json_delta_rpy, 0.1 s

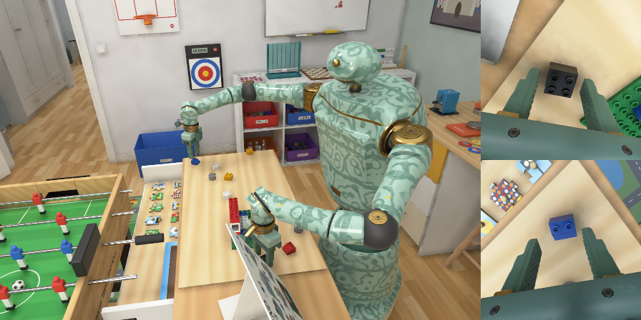R 584 -508 63, 2 0 -100, -69 -72 -1, 48. L 554 187 34, -1 0 -100, 22 -98 0, 48. Base. Camera 853 837 780, -30 -82 -49, -93 37 -4

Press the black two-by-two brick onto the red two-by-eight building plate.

{"left": {"position": {"x": 0.5, "y": -0.2, "z": -0.9}}}
